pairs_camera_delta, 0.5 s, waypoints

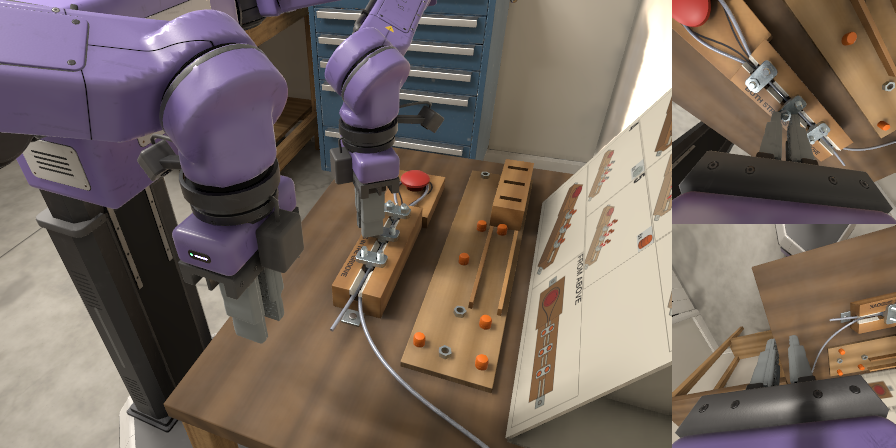R -68 81 445, 5 80 60, 43 -56 71, 18. L 46 -2 684, 5 80 60, 24 57 -78, 12. Base. Camera 472, -5 -80 -60

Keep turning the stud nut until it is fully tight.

R: position x=+0 y=+0 z=+0 | L: position x=+4 y=-7 z=+9 rotation rx=+4.1 ry=+57.1 rz=+43.2 grip=-12 | base forward=+0 left=+0 turn_left=-0.1
